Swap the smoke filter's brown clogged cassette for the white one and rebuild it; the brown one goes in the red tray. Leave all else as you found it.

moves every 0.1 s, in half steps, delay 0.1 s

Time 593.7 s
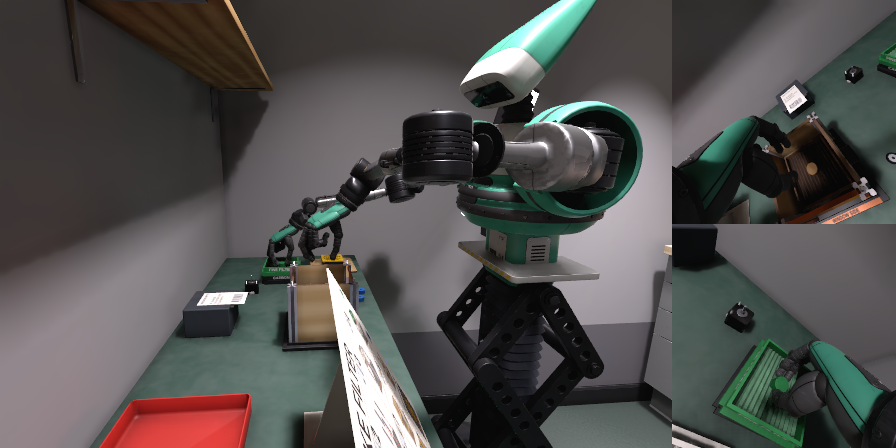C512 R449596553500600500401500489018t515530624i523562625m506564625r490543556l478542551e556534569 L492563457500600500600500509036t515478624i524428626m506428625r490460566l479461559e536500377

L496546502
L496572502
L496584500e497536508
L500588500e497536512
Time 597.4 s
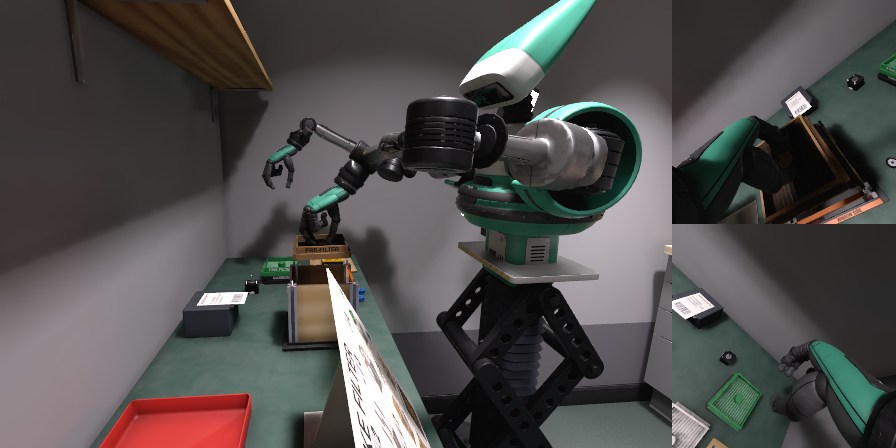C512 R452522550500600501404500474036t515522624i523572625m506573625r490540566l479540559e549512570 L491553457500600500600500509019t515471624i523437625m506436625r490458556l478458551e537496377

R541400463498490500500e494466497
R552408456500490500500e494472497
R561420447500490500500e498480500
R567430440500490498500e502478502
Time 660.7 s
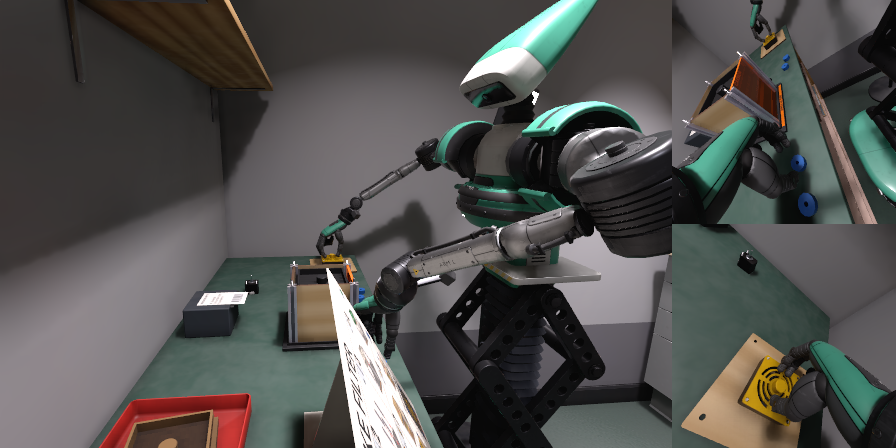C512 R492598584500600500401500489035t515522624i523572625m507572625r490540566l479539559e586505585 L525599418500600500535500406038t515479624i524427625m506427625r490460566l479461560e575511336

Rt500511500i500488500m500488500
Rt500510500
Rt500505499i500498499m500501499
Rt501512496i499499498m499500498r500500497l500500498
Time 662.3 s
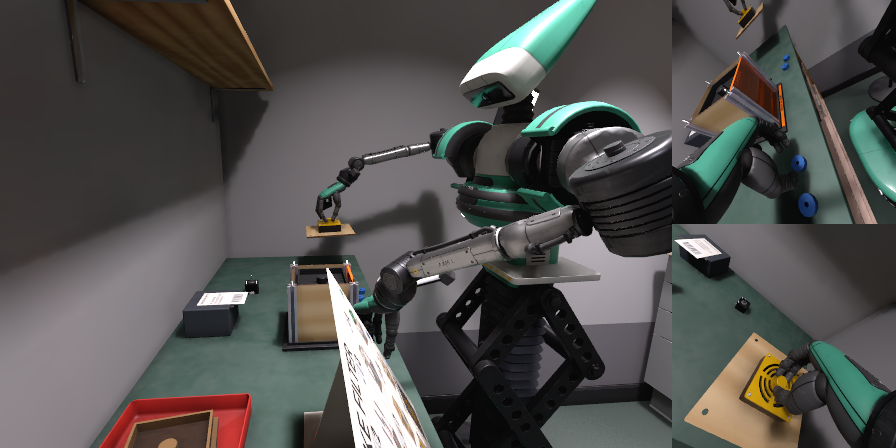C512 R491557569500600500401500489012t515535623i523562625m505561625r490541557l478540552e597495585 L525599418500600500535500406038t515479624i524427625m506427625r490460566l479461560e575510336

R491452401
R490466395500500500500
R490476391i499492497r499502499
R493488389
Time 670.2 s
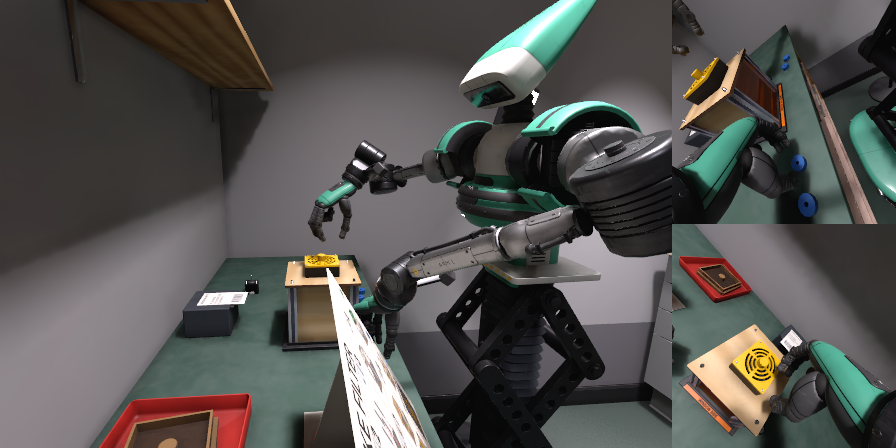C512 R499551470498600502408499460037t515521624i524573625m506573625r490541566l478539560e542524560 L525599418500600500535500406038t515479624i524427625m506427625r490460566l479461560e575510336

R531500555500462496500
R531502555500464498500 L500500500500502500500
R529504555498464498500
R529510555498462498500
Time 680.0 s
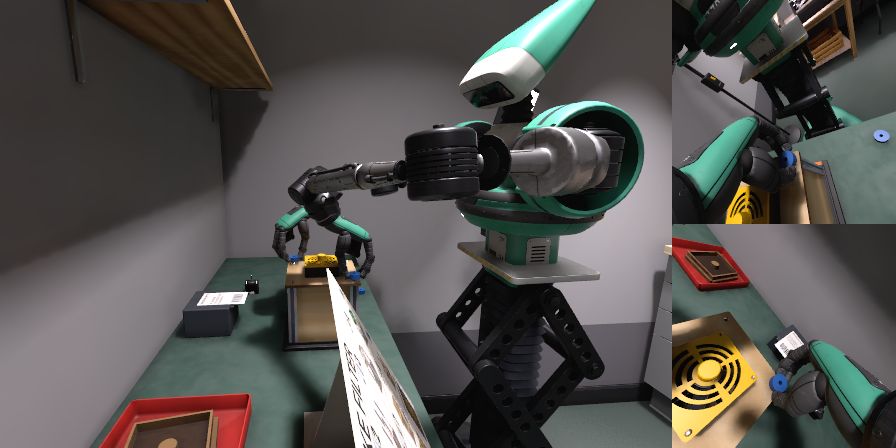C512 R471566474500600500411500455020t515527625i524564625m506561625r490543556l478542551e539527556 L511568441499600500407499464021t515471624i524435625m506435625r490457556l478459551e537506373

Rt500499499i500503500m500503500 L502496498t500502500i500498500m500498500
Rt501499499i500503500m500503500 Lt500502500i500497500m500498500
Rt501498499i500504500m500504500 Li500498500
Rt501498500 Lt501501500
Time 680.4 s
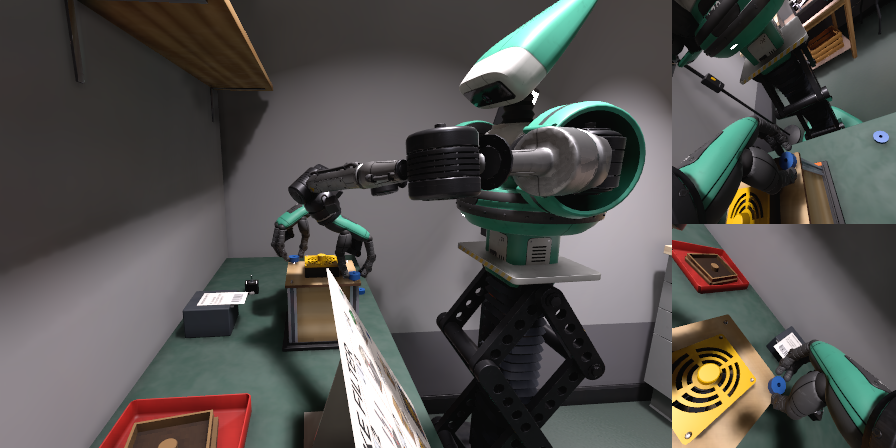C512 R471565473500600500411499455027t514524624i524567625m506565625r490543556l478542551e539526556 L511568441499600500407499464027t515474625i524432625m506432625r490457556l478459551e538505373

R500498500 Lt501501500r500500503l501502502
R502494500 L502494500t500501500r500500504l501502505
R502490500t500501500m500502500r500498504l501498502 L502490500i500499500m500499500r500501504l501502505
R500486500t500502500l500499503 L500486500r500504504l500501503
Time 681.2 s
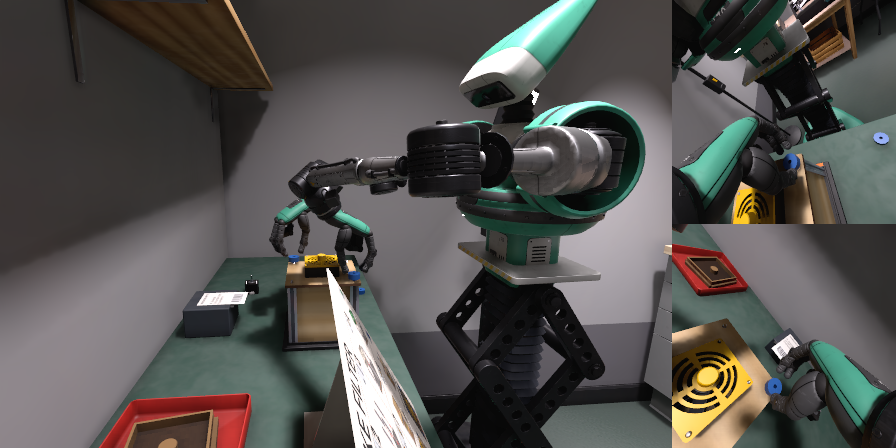C512 R471562473500600500411499455030t515524624i524569625m506569625r490541563l479539557e539525556 L511565441499600500407499464029t515475625i524431625m506431625r490460564l478461557e538504373

Rr500500502l500500502
R502500500500498500500t500503500i500497500m500498500 Lt500497500i500502500m500503500
R502500500500494500500t500508500i500492500m500492500r500500501 L500498500500494500500t500494500i500507500m500509500l501500501
R500500500500490500500t500501500i500498500m500499500 L500498500500488498500i500510500m500505500
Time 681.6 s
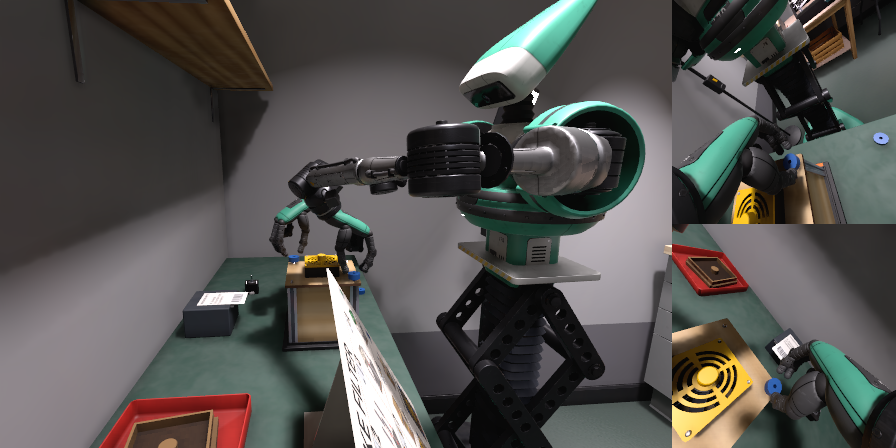C512 R471562473500600500412500453023t515528624i523566625m506566625r490541565l478539559e539525556 L511565441499600500407499462024t515472625i524434625m506434626r490460566l478461559e538504372

R500498498500486500500t500507498i500497499m500497499r500500499l500500499 L500496500500480498500t500495500i500504500m500506500
R500498498500480498500t500503500i500496500m500497500r500500501l501500500 L500496500500472500500t500496500i500504500m500504500
R502498498500474498500i500496500 L500496500500468500500t500499500i499500500m500501500e512494475
R502498500500472500500t500501501i500496501m500496501l500500501 L500496500502468500500t500495499i499504500m500502499r500500499l500500499
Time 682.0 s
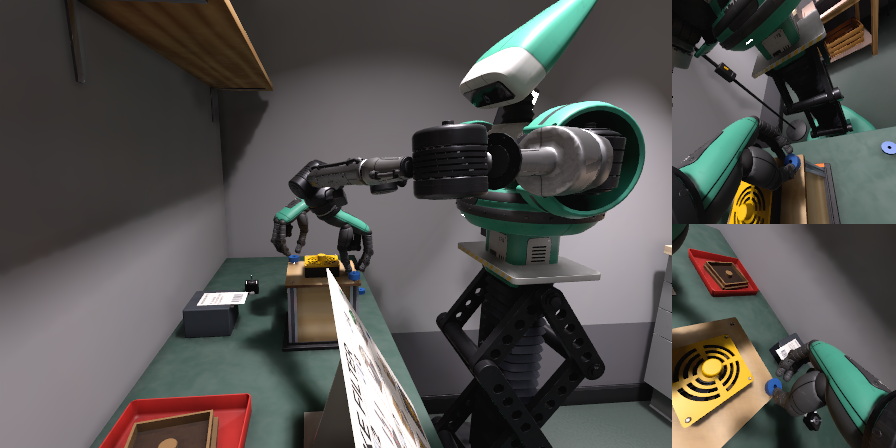C512 R471562473500600500419500441014t515532624i523561625m506562625r490541566l479539559e539525556 L511564441500600500416500446012t515467625i524440625m506440626r490460566l479461560e540504369

R502498500500472500500i500499500m500499500 L500496502502468500500t500498500i500502500m500501500r500499500l500499500
R500498500500474500500t500506498i500497499m500497499r500500499l500500499 L500496502500468500500t500496499m500503499l500499500
R500500498500474500500t500502500i500498500m500498500r500499500l500499500 L500498500500468500500t501491497i500504498m500505498r500500498l500500498
R500500498500476498500t500503500i500498500m500499500r500500499 L500498500500470500500t499500500i501500500m501500500r500501500l500501500e516492475
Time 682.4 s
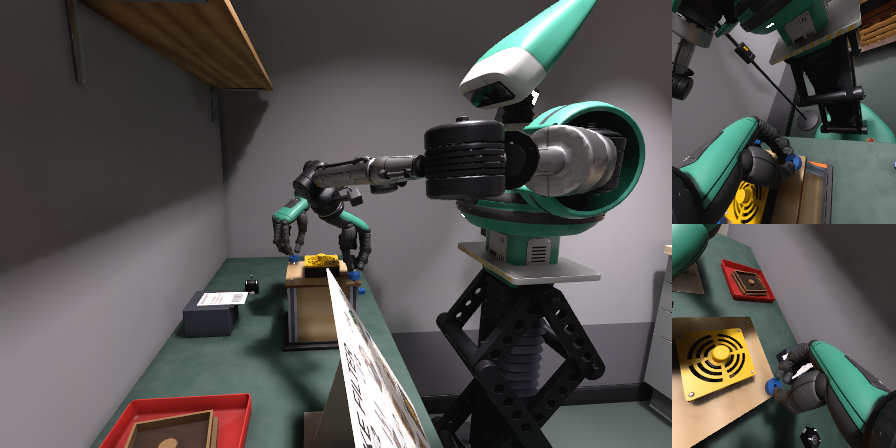C512 R471562473500600501432500427008t515536623i524558625m506559625r490540566l479539559e539525556 L511564441500600500430500428004t515462623i523443625m506443624r490459566l479460559e543504363

R500500498500482498500t501507498i499496499m500497499r500500498l500500499 L500498500502476500500t500503501i500499501m500498501
R502498498500488500500t500500501i501500500m500499500r499500500l500501500 L500498502502482500500i500498501r500500501
R502500500498494500500t500498501i500501501r500500501 L502514500
R500498502498490500500i501502501m500501501 L502526500500504500500
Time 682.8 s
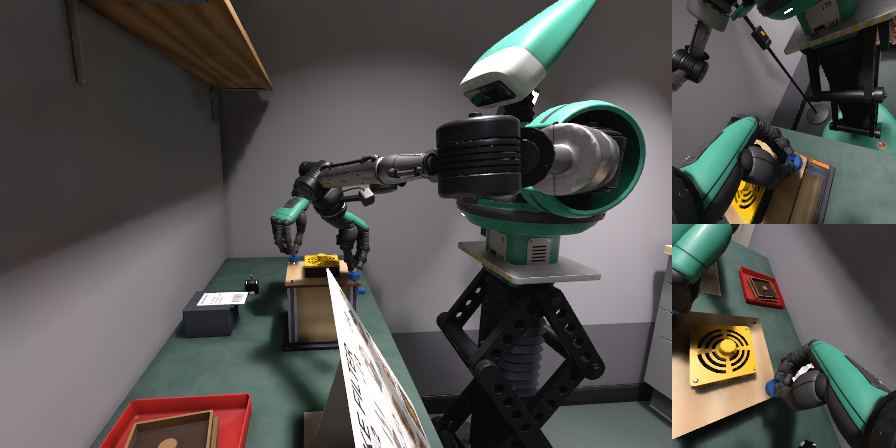C512 R471562472500600500439500420005t515537624i524557625m506558625r490540566l478539559e539525556 L511564442500600501441501419008t515465624i524442625m506442625r490460566l478461559e545504360

R500500502500458500500i500501500 L500522500498542500500
R500500500500420498500 L498514500498580500500e462508565
R498500500498396498500 L500514500498604498500t499499500e456504584
R496500500498386498500 L498514500498614498500m501498502e461502589
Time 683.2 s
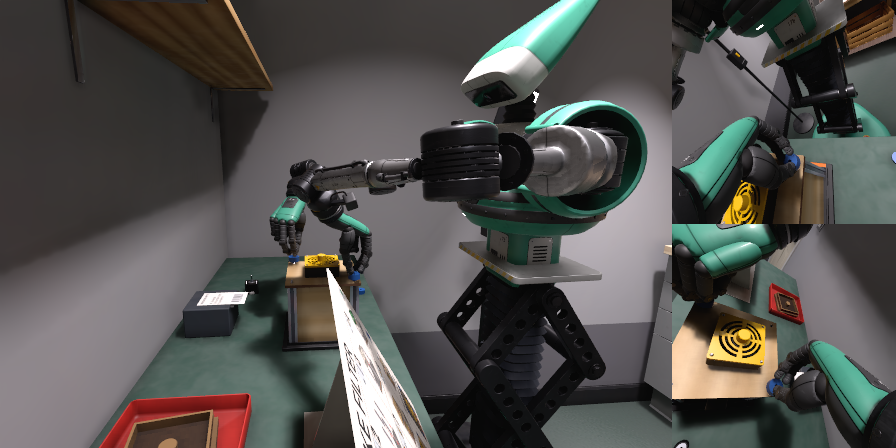C512 R472562473500600501483501401007t515536625i524558625m506558625r490540566l478540559e535525550 L511566442500600500411500455008t516466624i524442625m506443624r490460566l478461559e538505371

R496500500498384498500 L500514500498618500500t498498500e465502591
R498498500498388498500 L500512500498614500500e474498582
R500510498498422498500 L500500500498580500500m500497503e485492555
R500524498 L500486500498532498500t497498499
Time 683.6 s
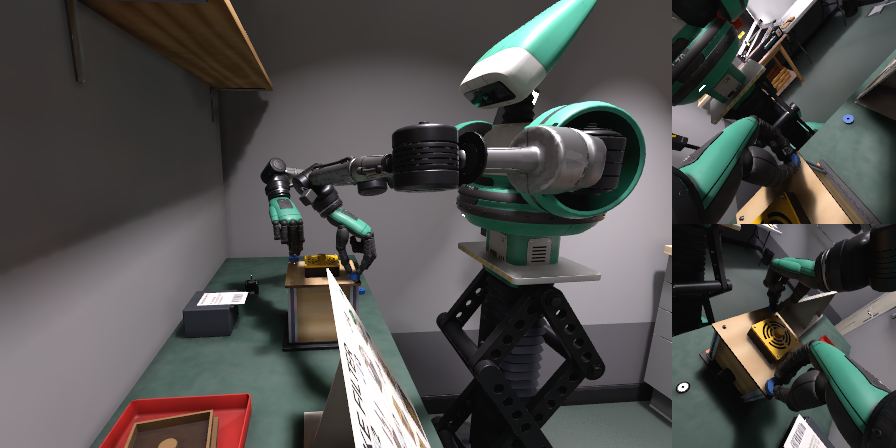C512 R471563472500600499553499415007t515536625i524558625m506558625r490540566l478540559e526523533 L511565442500600500404500527008t516465625i524442625m506443625r490460566l478461559e533503386

R500524502504530500500 L500484500500472498500
R502522502504582500500t499499500 L500490500500420500500t500500499e513504451
R502522502502610500500t499499500 L498498500500392500500t501501500m500501499e521502430
R502522502502616500500e553514595 L496498500500386500500
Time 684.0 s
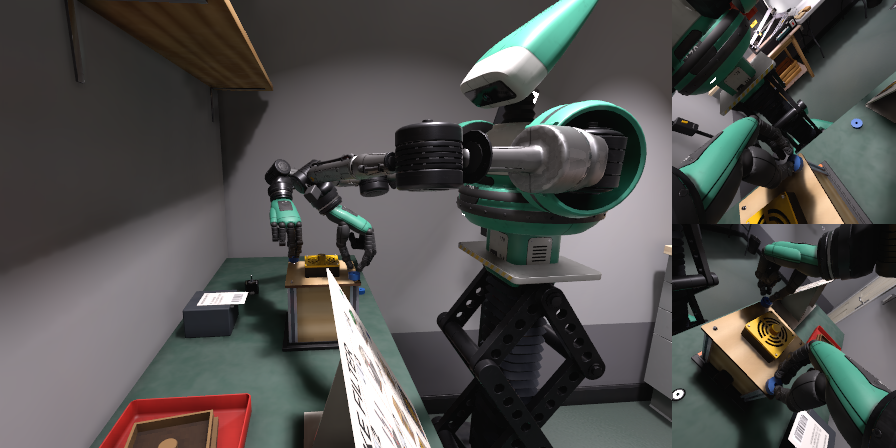C512 R471563472499600501512501401008t513535624i524558625m506558625r490540566l478540559e531526544 L512564442500600500401500483008t514464624i524442625m506440627r490460566l478461559e536503378

R502522502500614500500e547500577 L496498498502388498500m500501499
R502522500500610500500t502499501e539500556 L496498498502392498500
R504522500500608500500t503500501e532528527 L498498498502392500500
R504520500500610500500m500501501e520546502 L498498500502390500500
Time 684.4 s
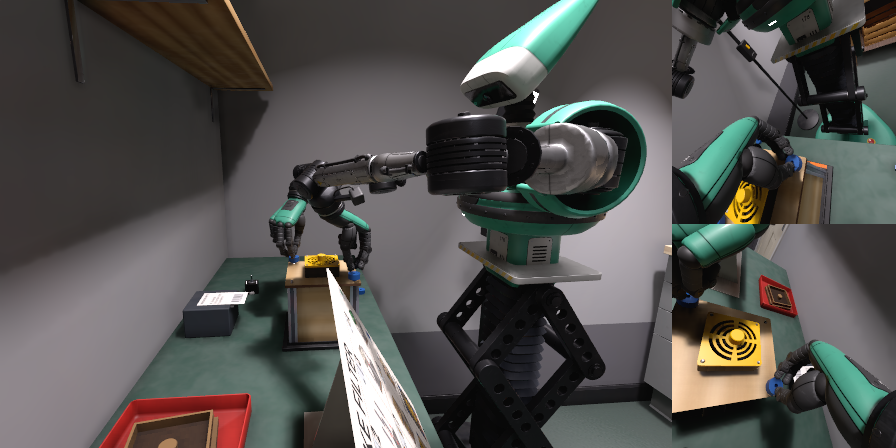C512 R471563473500600502439501421007t512536624i524558625m506558625r490540566l478540559e538526555 L512564442500600499443500418008t515465624i524442625m506441626r490460566l478461559e545502361

R502520500498608502500t505499501 L496498498502394500500
R500520498498602502500 L496500498502402500500
R500518496500596502500t506498501m500502501 L496498500502408502500e541446468
R500518496500586502500t507498501 L496498500502416502500
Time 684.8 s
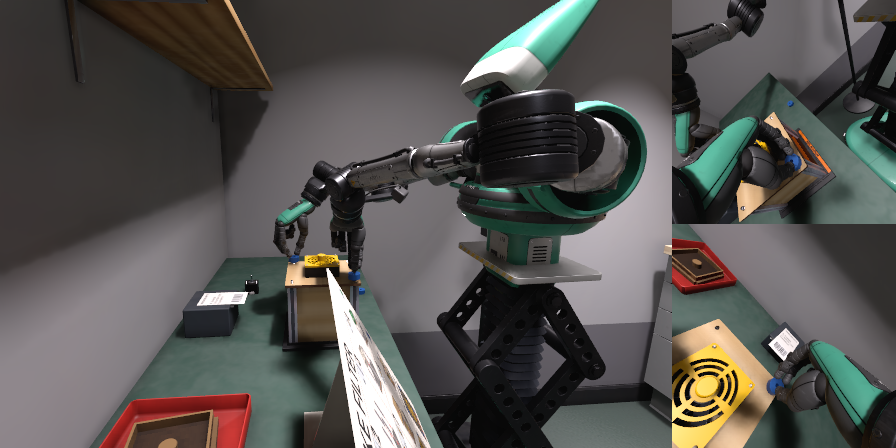C512 R471563473501600500402501482006t512536624i524558625m506558625r490540566l478540559e537532550 L512563442500600499511499401008t515465624i524442625m506441626r490460566l478461559e555495350

R500518498500576502500e476510452 L496498500502424500500
R500516498502572500500t507497501e475504451 L500500500500430500500e512470497
R500506498502552500500t507497501e480500460 L500510500500452500500e505506494
R498492496t506496501 L496526500502478500500e496524498
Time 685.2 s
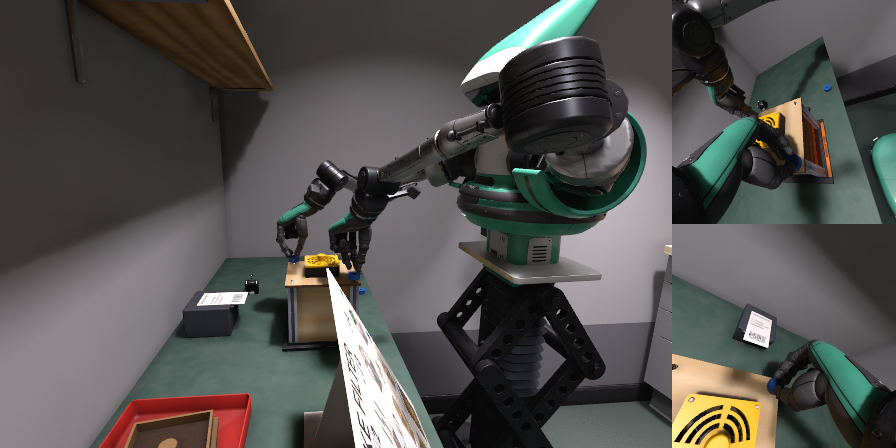C512 R472564473501600500404501529006t516537624i524558625m506558625r490540566l478540559e532533541 L512564442500600500555500417008t515465624i524442625m506441626r490460566l478461559e558489348

R498486496500486500500 L496526500500514500500e494518499
R498488500500454500500t497500500 L500516498498546500500e494520499
R498496502500436500500t495501500m500499500e524498546 L500516498498564500500t500499500i500498501e490546499
R498500502498426500500m500499499 L500516498498576498500e484578502
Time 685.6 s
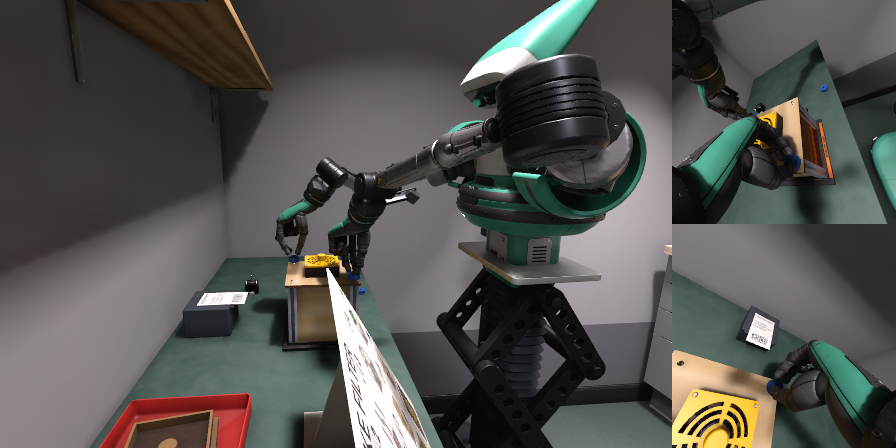C512 R471562472501600501400501504010t517534625i524559625m506559626r490540566l478540559e534531546 L511565442499600501534501406008t515466624i523443625m506443625r490460566l478461559e557494348

R498502500498414500500 L500516496498588498500i501497501m500498501e472588517
R498500500498404500500 L500516496498598498500t500498500
R498500500496396498500 L502516498498606498500t500498500m500497501
R498500500496392498500 L502516498498610498500t500499500
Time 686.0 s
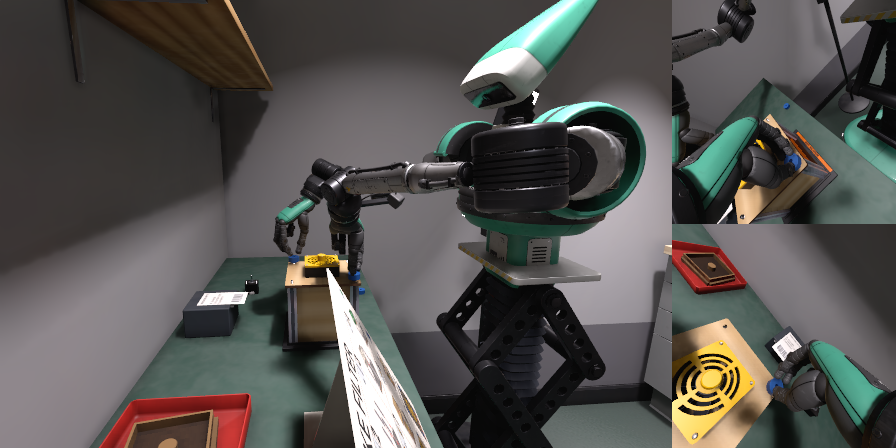C512 R472562472501600502419502441009t515535625i524559625m506558625r490540566l478540559e539530554 L511565442499600500468500405008t515465625i523443625m506442625r490460566l478461559e549507354

R496498502496390498500 L502516498498612498500i501497502e442518581
R496498500496388498500 L502516498498614498500e445506589
R498498498496388498500 L500516498498614498500e451496594
R498498498496386498500 L500516498498616500500i501495502e457490594
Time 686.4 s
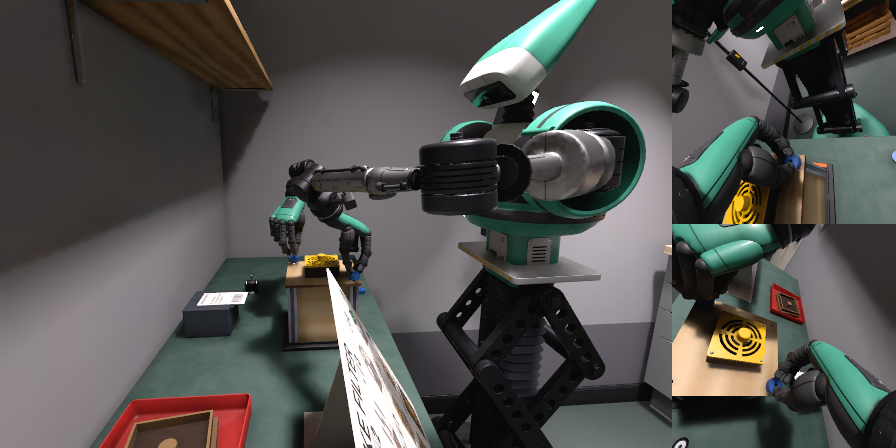C512 R471562473500600501485501401009t515535625i524559625m506558625r490540566l478540559e535528549 L511565442500600500410500457008t515466625i523444625m506441625r490460566l478461559e538508372

R498500498498384498500 L500516498498618500500i502495502e468490587
R498502498498388498500 L500514498498612500500i502494501m500498501e477502574
R498512498498426498500 L498502498500576500500t501498499
R498524498500474498500 L498488498500528500500i501493501
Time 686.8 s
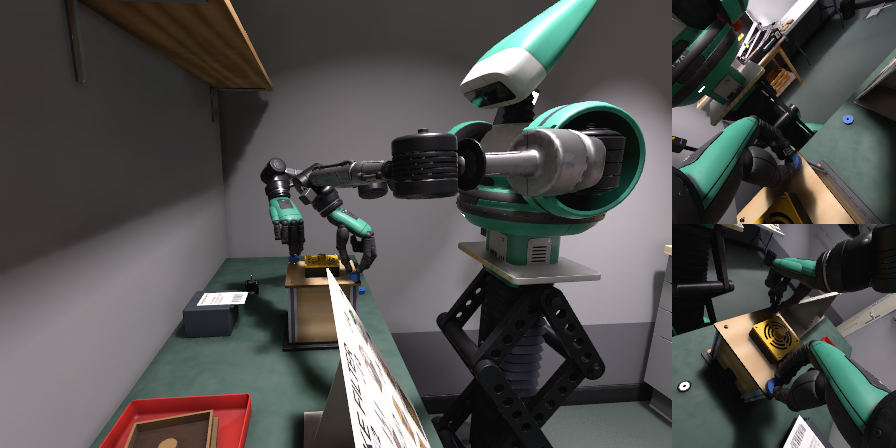C512 R471563472500600499554500416009t515535625i524559625m506558625r490540566l478540559e526525532 L511565442500600500404500527009t515465624i524442625m506441625r490460566l478461559e533507386

R500524500504536500500 L500484498500466500500i501496501m501499501
R500518500504586502500t499501499m500501501e538524582 L502490502500416500500i499502500m500501500e515504449
R500518502504610500500e551522601 L500498500500390498500t499501500i499504499m500502499e527508428
R500518502502616500500m500502502 L496500500502386498500
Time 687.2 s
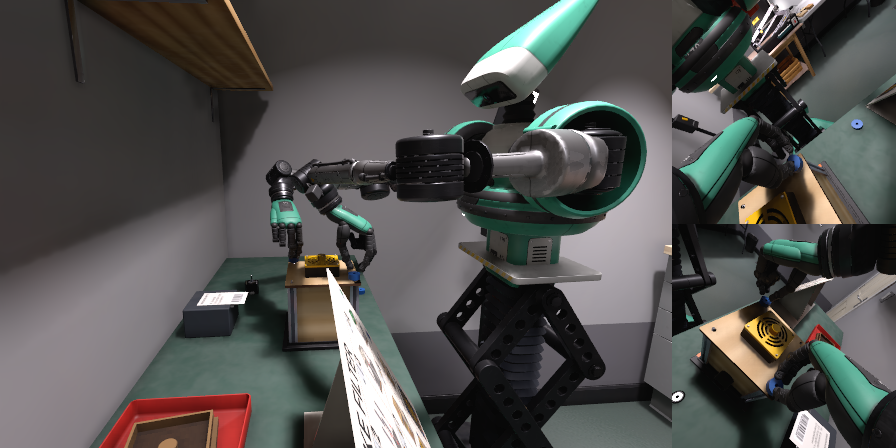C512 R471564472499600501500501400008t514534624i524557625m506557624r490540566l478540559e532527544 L512563442500600499404499471009t515464624i524441626m506441625r490460566l478461559e536507377

R500518502502614500500 L496500500502388498500e543506410
R502518502502610500500t501503500m500503503 L498498500502392500500t500500501
R502518502500608500500t502504499i500503501 L498498500504394500500e554490415
R502518502500608500500i500504501m501504503 L498498500504396500500
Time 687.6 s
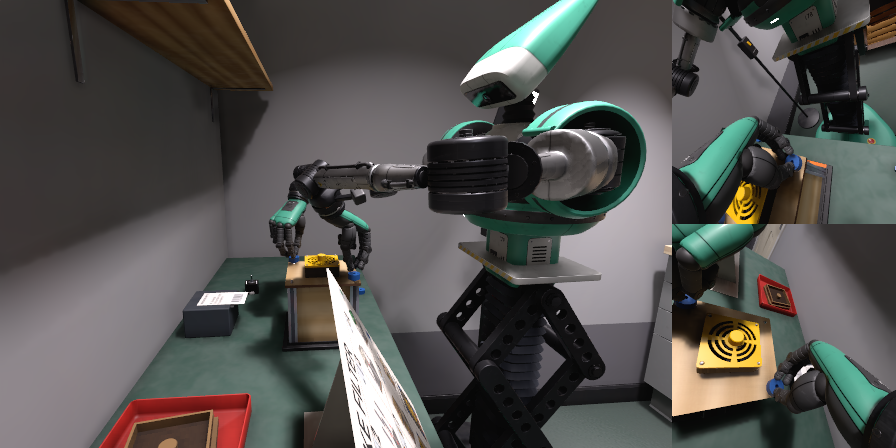C512 R471564472500600500437500422008t513534625i523556625m506557624r490540566l478540559e539528555 L511564442500600499444499417009t515465625i524441625m506441625r490460566l478461559e545507360

R502518500502606500500 L498498498502396500500
R502516498502604500500t503504499m501504503 L498498498502398500500e556472441
R504516498502600500500i501503501 L498500500502402500500
R504514496500592500500t503505500i500500501m500505504 L498498500502410500500
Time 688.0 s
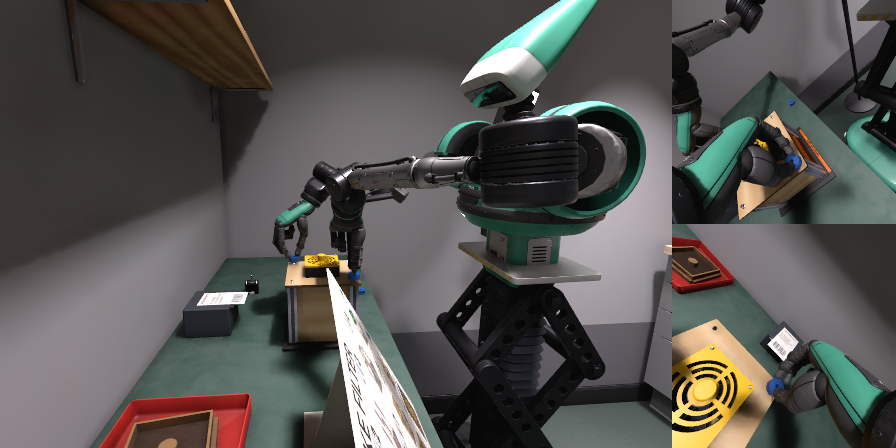C512 R471564473500600500401500484010t514534624i524560626m506557624r490540566l478540559e537530551 L511563441501600499514499401008t515464625i524441625m506441625r490460566l478461559e556502348

R502514496500586500500t504505500i500499500 L500500500502418502500
R502514496500570500500t504505499i500498499 L500498500502432502500
R502514496500540500500 L498498502502462500500
hold
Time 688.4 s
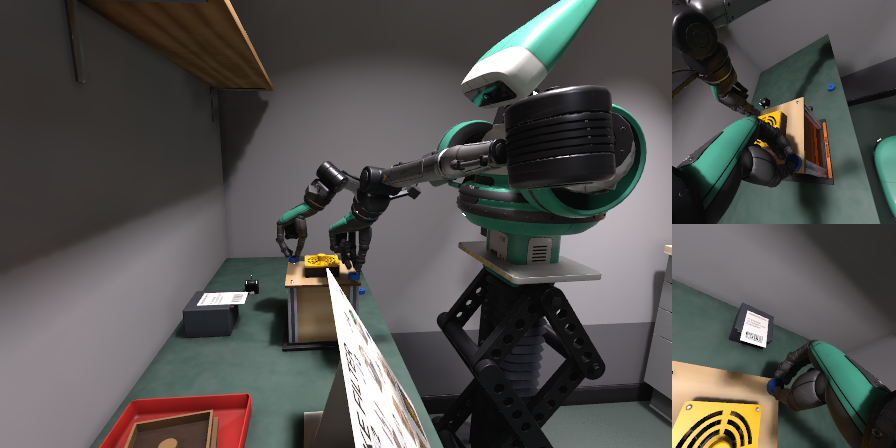C512 R471564473499600500405499531008t515535625i524558625m506559625r490540566l478540559e532532541 L512563442500600500557500418008t515464625i524441625m506441625r490460566l478461559e559498346

R500516496500502498500 L498502500500498500500
L498502500
hold
R501510494 L496506498
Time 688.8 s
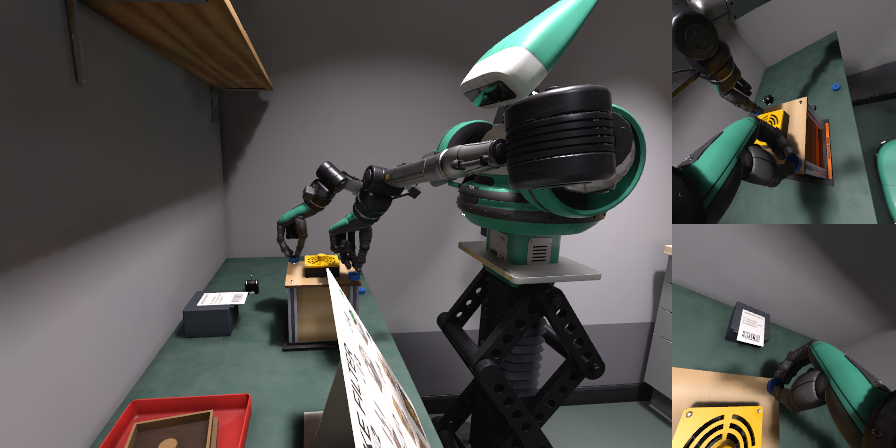C512 R471564473500600501405499532008t515535625i524558625m506559625r490540566l478540559e532532541 L512563442500600500558500418008t515464625i524441625m506441625r490460566l478461559e559498346

R500496496 L498520498
R498488496498488498500m501504503 L498528498500512500500
R496488496498460500500t500501500m501503502e509486533 L498520498500542500500
R498494500498434500500t498498501m500498499e521484554 L500514498498566498500
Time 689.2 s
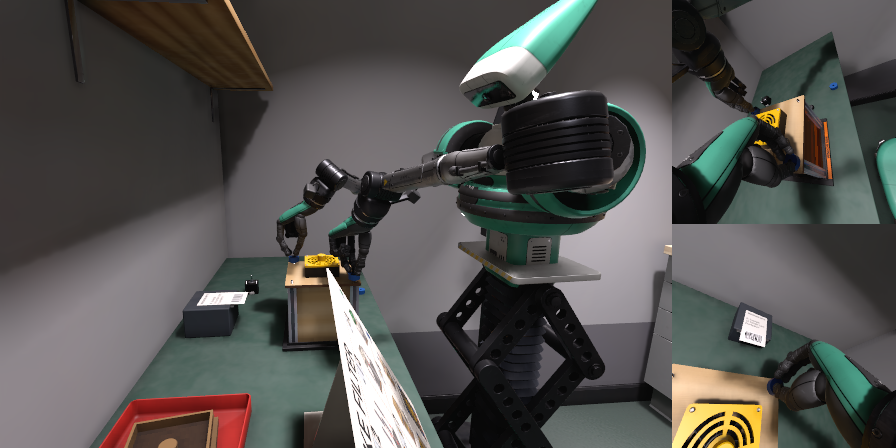C512 R471562472500600500402500520007t517539624i524558625m507562628r490540566l478540559e533531543 L511566442499600501547501412008t516464625i524441625m506442624r490460566l478461559e558500346

R500500502498418498500t498497500m500496497 L498514500498582498500m500499502e481544514
R498502502498406498500t498498500 L498514500500594498500t498501500i500501500e469560527
R498502500498398498500 L500514498500604498500m500498502e458548542
R498500500496392498500 L500514498500608498500t497500499m500497502e446532559
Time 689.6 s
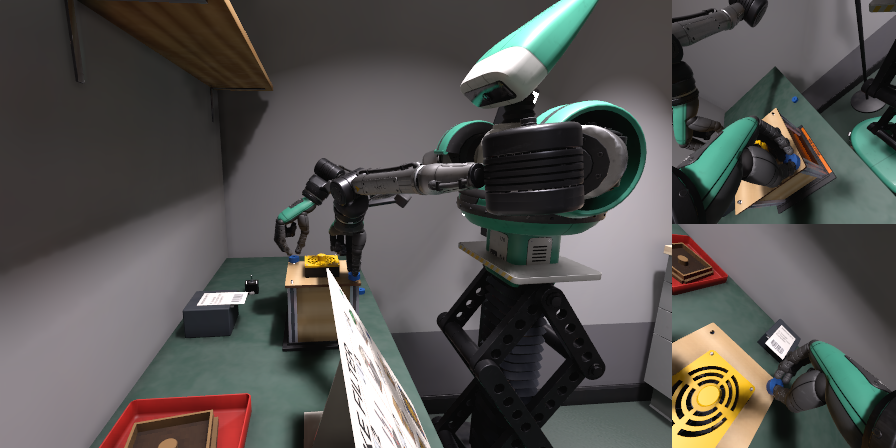C512 R472562472501600502410502456007t515536624i524558625m507558625r490540566l478540559e538528554 L511566442500600500484500401007t517465625i524442625m506444624r490460566l478461559e552507351

R496498500496390498500 L500514500500610498500e443524571
R496500500496390498500 L500514500500612498500m501496503e442518583
R498498500496390498500t500499500 L500514500500612498500e445508589
R498498500494386497500 L500514500498614500500e449494596
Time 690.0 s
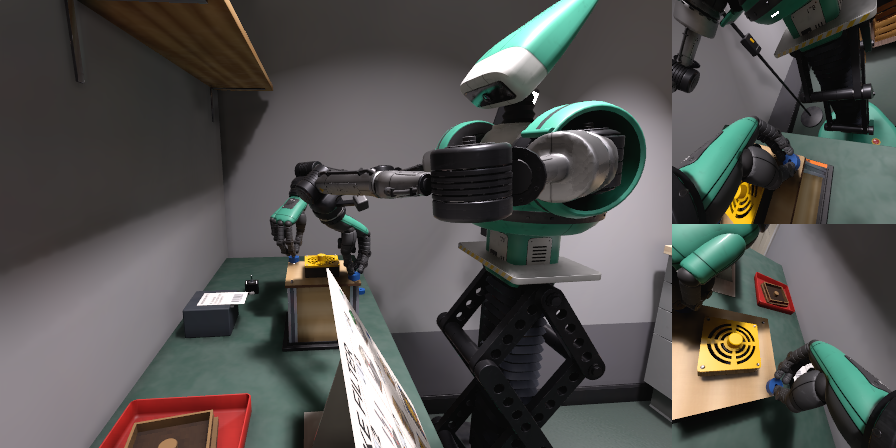C512 R471562473500600502467502406008t515536624i524558625m507558625r490540566l478540559e536527552 L511566442500600501419500441008t516466624i524442625m506444624r490460566l478461559e541510367

R498498500496384498500 L500514500498616500500t499494499i499502500m500499501r500500499e459488593
R498498498496384498500 L500514500498616500500t500490497i499504499m500502500r500500497l501499498e468492587
R500500498498392498500 L500510500498608498500t500488496i499505498m500502499l501499497e477502574
R500514498498430498500 L500498500498572498500t500490497i499504499r500500497
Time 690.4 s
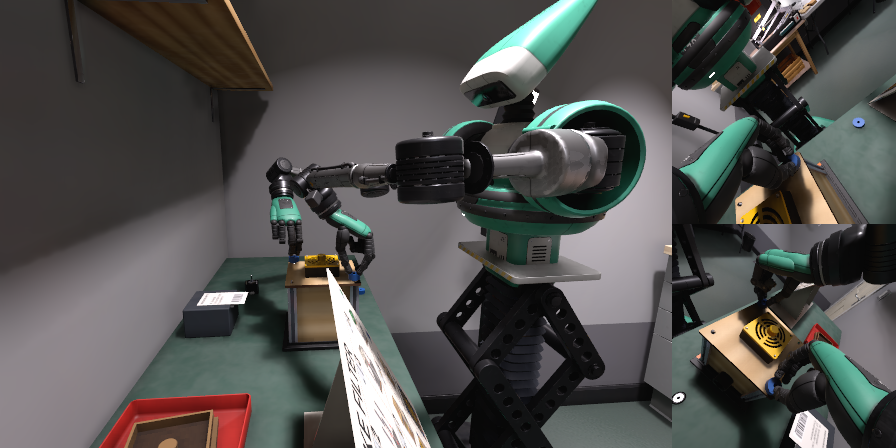C512 R471562472499600500546500411008t515535624i524558625m507558625r490540566l478540559e527524535 L511566442500600500402500518006t516465624i524443625m506446624r490460564l479461557e534508384

R500526500500480498500 L500484500498522500500t500492498i499503499m500499500r500500497l501500498
R500522502502542500500 L502482500500460500500t500493498i499503499r500500497l500500498
R502518502504588500500t500501500m499501501 L502490500500412500500t499504501i501498500m500495502r500500502l500500504
R502518502504612500500t501507498i499498499m499499500r500500499l501500499 L500500500500390500500i501496501e525510426
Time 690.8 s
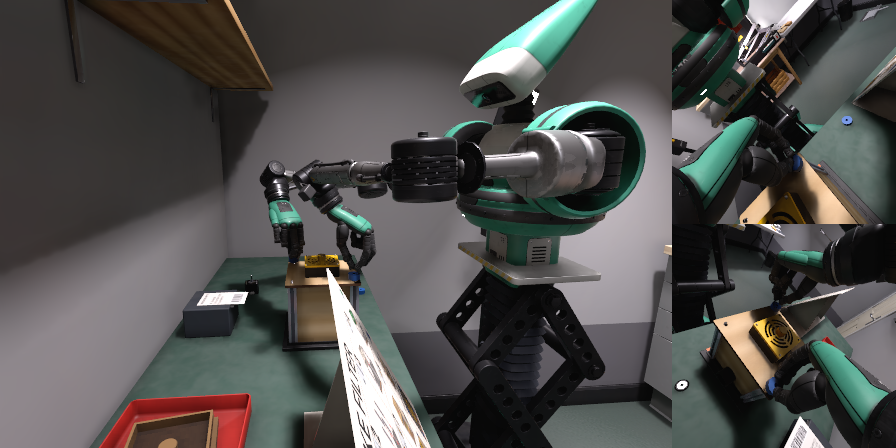C512 R471564472499600500529500404008t513534624i524557625m506557624r490540566l478540559e529527539 L512563442500600500400500499000t516459623i523445624m506444624r490460561l479461556e535509381

R500518502504616500500t503513496i499496499m499496499r500500497l501500497 L496500500500386500500i501497501
R502518504502614500500t504517495i499495499m500495499 L496498500502388498500r500500502l500500501e545500408
R502518502500610500500t504516495r500500497 L498500500504390498500r500500502
R502518500502608500500t504514496i499496499r500500497l500500498e528530521 L496498498502392500500
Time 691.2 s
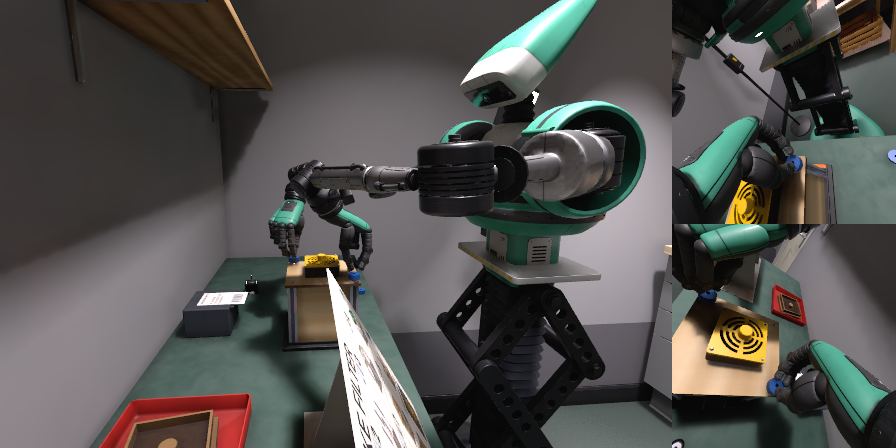C512 R471564473500600500443500418004t511535624i523556624m506552623r490540563l479540556e538528554 L512564442500600499438500421008t515465624i524442625m506441625r490460566l479461560e543509363

R502518500502610500500t504510497i499498499m500502500l500500498e515538495 L496500498502392500500
R502516498502610500500t505506498i500499500m500504501r500500497l500501498 L496500498502392500500
R502516498502606500500t505504499i500501500m500504502r500500497l500501498 L498500500502396500500e554470443
R502514498502600500500r499501498 L498498500502402500500
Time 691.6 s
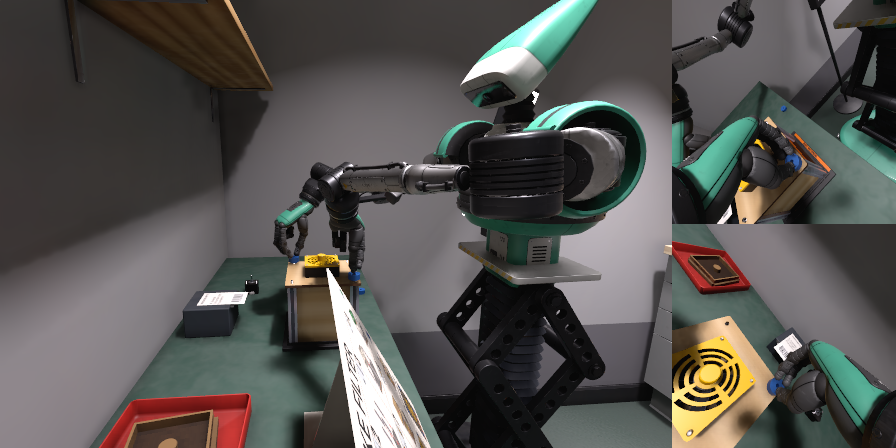C512 R471564473500600500404500471005t511535624i523556624m506555623r491540560l479541554e539533551 L511564442501600499500499400008t515465624i524442625m506441625r490460566l479461560e554505349

R502514496502592500500t505506499i500499500m500501501 L500498500502410502500
R502514496502586500500t504509498i500497500m500499500r500501499l500501499 L500498500502416502500
R503504494502564500500t505512496i499496499m500498499r500501498l500501498 L498508500502438502500e511506491
R501488494500532500500i499497499 L498524500502470500500
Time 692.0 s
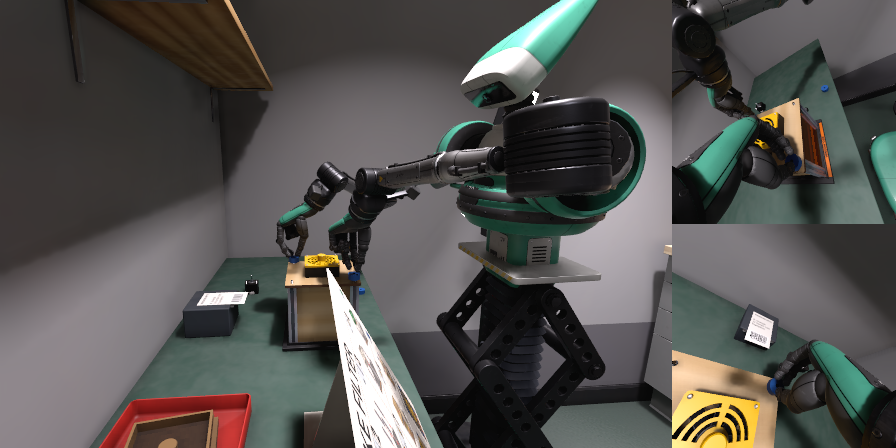C512 R471564473500600500404500528004t511536624i524557625m506554623r490541558l478542552e534536540 L512564442500600500555500416008t515465624i524442625m506441625r490460566l479461560e559502345

R498484496500488498500t504508498i499497499m500501500r500501498 L498526498500512500500
R498486498500450498500t503503499m500501501r500501499 L498516498498552500500
R500496500500426500500t500492503i501503501m500504502r500498509l501497508 L500514498498576500500m500499502
R498502502498412500500m500504502r500498510 L500514500500590498500e476542522
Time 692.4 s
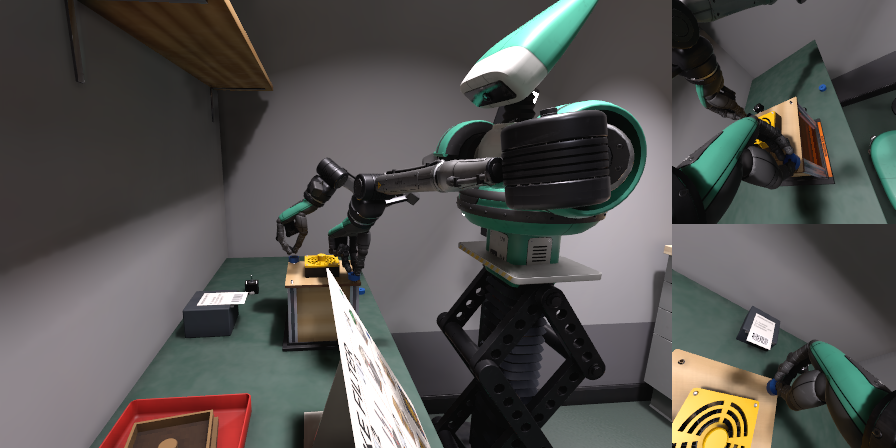C512 R472562472501600501400501501000t515541622i523555624m506555624r490541558l478541553e536535545 L511566442499600500530500405008t516465624i524441625m506443624r490460566l479461560e557504346

R498504500498402498500i501503501 L500514498500600498500e465550535
R496502500496394498500r500500502 L500514498500608498500t498499500m500497502
R498500500496388498500 L500514498500614498500m501497503
R498498500496384498500t500499500 L500514500500616498500m501496503
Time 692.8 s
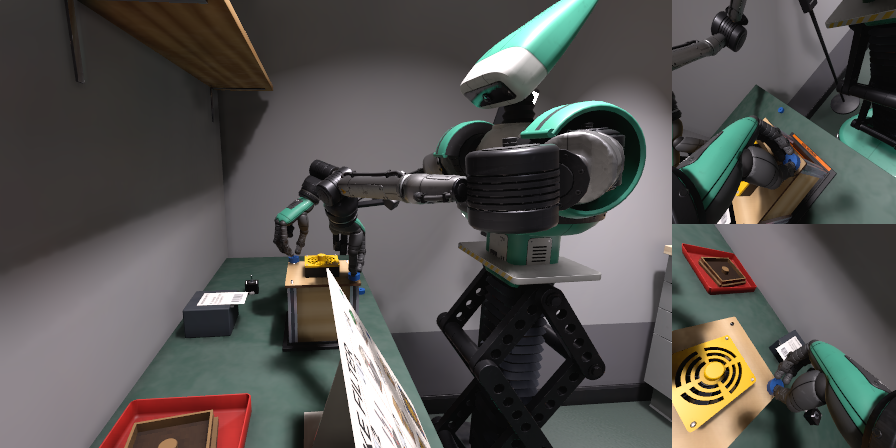C512 R472563472501600502426502433007t515536624i524558625m506559625r490540566l479539559e540532553 L511566442499600500457500410008t516465624i524441625m506443624r490460566l479461560e548512356

R498498500496384498500 L500514500500618498500t497499500e439506591
R496498500496384498500 L500514500498618498500e445490595
R496498500496384498500 L500514500498618498500t496498500m500495504e453486596
R498498498496384498500 L500514500498616500500i499501500m500494504e463490591
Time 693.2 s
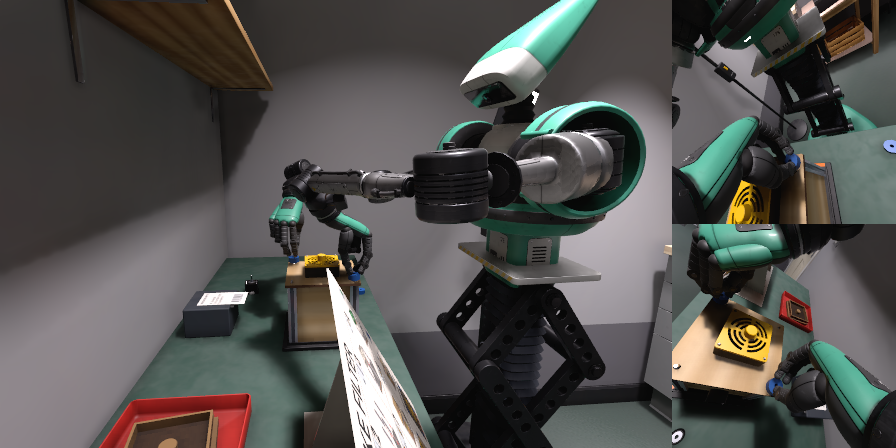C512 R471562473500600501500501400008t515535624i524558625m506559625r490540566l479539559e533530545 L511566442500600500404500471008t516465625i524442625m506444624r490460566l479461560e537511374

R500500498498384498500 L500514500498616500500e474500580
R500506498498412498500 L500504500498588498500m501493504
R500524498500458498500 L500490502498544498500
R500526500502518498500 L500484502500484498500m501492504
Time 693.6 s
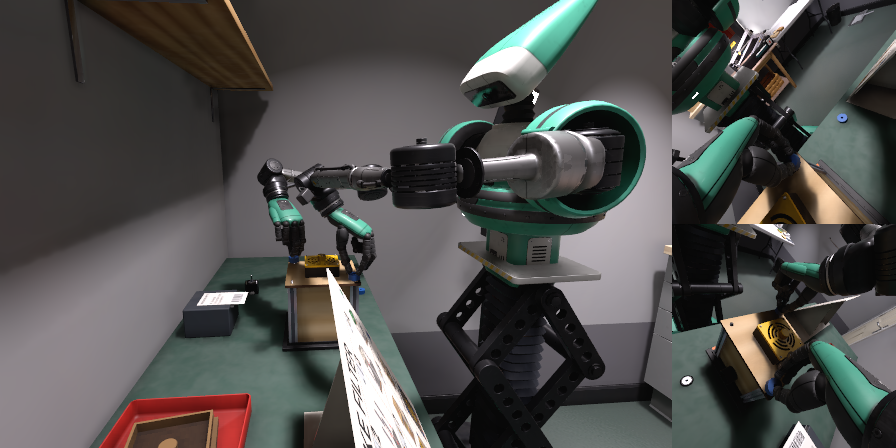C512 R471564472499600499556500417008t516535624i524558625m506558625r490540566l479539559e526526530 L511565441500600500404500529007t513464625i523442625m506441626r490460566l479461560e533510386

R502520502504572500500 L502488502500430500500t501500500i501499500
R502518502504606500500 L502496500500396500500t502501500m500502498e520508434
R500518502502616500500 L500498500502386498500m499505497
R500518502502616500500 L496498498502386498500e541504409
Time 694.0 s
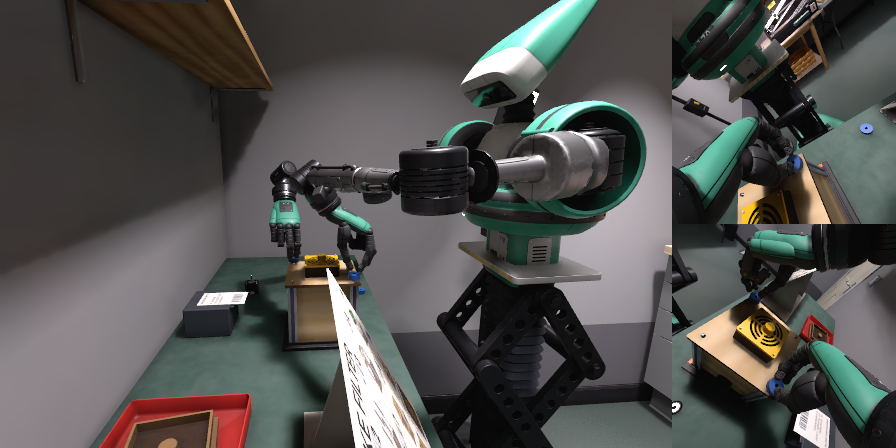C512 R471564472500600501486501401008t513534624i524556624m506559625r490540566l479539559e534531545 L512564442500600499410500457009t514465624i524442625m506440626r490460566l479461560e537511374

R502518502502614502500t503502500i500503501 L496498498502388498500t501500500
R504518502502614502500i500503502 L498498500502390500500
R504516500500612502500t504502500i500504502 L498500500502390500500e558490419
R504516500500610500500t504502500i501504502 L498498500502392500500
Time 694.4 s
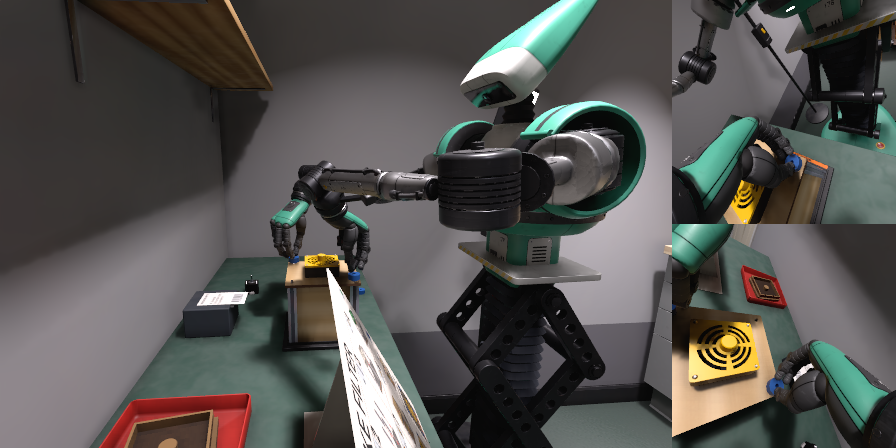C512 R471564473500600501426500433008t513534624i523556625m506559625r490540566l479539559e540532554 L511564442501600499458499409008t515465625i524442625m506441625r490460566l479461560e548511356

R502516498500610500500t505503500i501505502 L498498500502394502500
R502516496502606500500 L500498500502396502500
R502516496502598500500t505503500i501506502e473518443 L500498500504404502500e537468465
R502516496502590500500e470510439 L498500498502412500500
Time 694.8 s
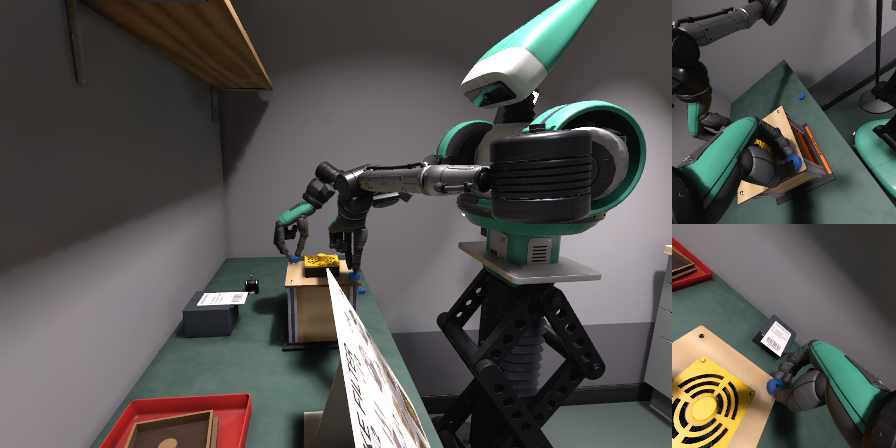C512 R471564473500600499400500501008t513534625i523557625m506559625r490540566l479539559e537535546 L512564442500600499531499405008t515465625i524442625m506441625r490460566l479461560e558505346

R503506494502570500500t506503500i502506502e475504447 L498508500502434500500e513502489
R501492494502536500500t506503500i502506502m501498500 L496522500502466500500e504528498
R498486496500492500500 L498526500500508500500e500522500
R498488496500450500500i500501500m500495498 L498516498498550500500
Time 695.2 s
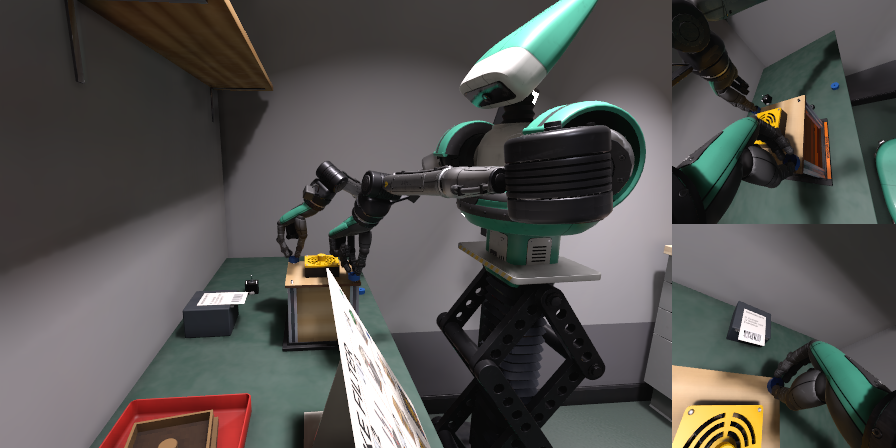C512 R471563472500600500404500527009t519537625i525562627m507559626r490540566l479539559e533535540 L511566442500600501554501416008t516465625i524441625m506443624r490460566l479461560e559507345

R500496500500424498500t497499500i499497499m500499500e525498551 L500514498498576500500
R498500502498412498500t496498500i499496499 L500514498500590498500t498500500m501498502
R496500502498404498500m500501500 L500514498500598498500e465518533
R498500500498398498500 L500514498500604498500e449518553
